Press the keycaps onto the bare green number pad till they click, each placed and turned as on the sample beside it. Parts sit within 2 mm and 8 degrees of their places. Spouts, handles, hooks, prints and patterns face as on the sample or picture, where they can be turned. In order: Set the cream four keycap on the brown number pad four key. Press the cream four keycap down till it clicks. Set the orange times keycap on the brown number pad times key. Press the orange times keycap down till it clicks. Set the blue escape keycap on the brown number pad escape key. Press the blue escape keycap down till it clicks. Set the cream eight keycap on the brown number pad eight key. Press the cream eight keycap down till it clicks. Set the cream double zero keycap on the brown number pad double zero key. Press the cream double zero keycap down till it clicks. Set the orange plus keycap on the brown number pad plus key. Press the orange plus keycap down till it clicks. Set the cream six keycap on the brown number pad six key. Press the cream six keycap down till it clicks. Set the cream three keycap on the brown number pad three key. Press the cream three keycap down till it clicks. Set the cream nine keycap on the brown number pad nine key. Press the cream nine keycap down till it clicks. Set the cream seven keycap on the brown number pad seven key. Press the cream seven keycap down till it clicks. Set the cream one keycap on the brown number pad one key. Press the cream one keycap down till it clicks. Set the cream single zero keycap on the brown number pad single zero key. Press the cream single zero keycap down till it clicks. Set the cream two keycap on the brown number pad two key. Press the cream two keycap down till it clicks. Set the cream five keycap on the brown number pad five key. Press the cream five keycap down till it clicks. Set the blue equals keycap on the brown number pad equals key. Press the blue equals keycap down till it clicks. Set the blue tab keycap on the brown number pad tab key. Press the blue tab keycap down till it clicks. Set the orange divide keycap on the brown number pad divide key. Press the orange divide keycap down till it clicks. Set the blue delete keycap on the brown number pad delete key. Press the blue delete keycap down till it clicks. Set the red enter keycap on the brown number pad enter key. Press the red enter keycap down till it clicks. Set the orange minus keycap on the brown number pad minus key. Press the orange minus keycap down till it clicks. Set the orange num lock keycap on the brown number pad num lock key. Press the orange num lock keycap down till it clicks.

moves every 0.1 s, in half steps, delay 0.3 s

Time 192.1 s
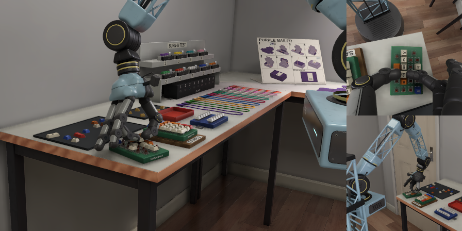C514 R478575491522593470429494430011t500481658i530609668m500515660r470612668e535422509

hold
hold
hold
hold
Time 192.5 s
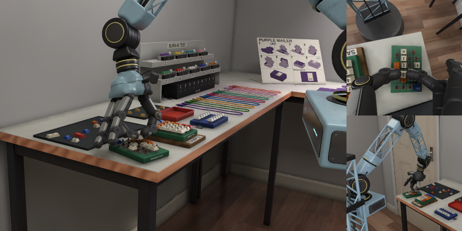C514 R477574492522593469429494430010t500481658i530609668m500515660r470612668e536421509

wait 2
R500506496507496491500
R500512494515494483500
R497514492515494487500
R500510498
R502504502t500503499i500501499m500497499
R500504502
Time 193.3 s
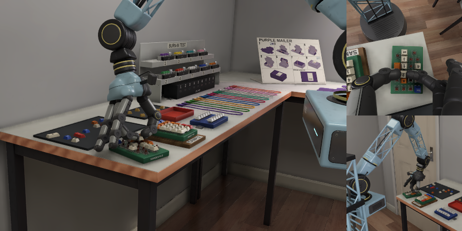C514 R478576491528592474431501428010t500481658i530609669m500515660r470612668e532422506

hold
hold
hold
hold
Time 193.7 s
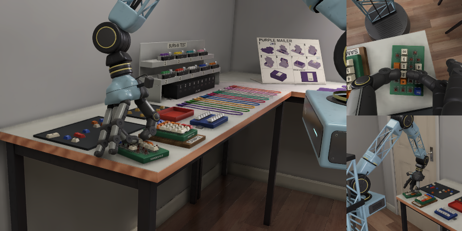C514 R477577491530593478432505427010t500481658i530610668m500515660r470612668e530423504

hold
R502502498
R504502498
hold
hold
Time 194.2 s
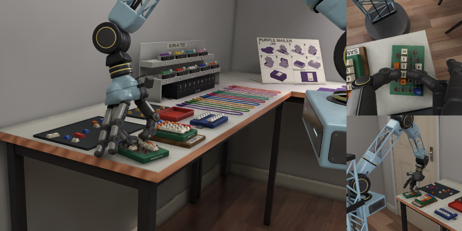C514 R478577491530593478432505427010t500481658i530610668m500515660r470612668e530423504

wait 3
R500498500
R500494500
R500488500
R498486502
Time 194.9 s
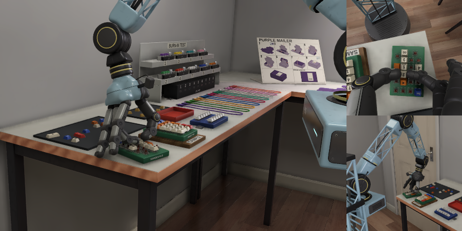C514 R478577491530593478432505427010t500481658i530610668m500515660r470612668e530423504

R496490502
R496494504
hold
hold
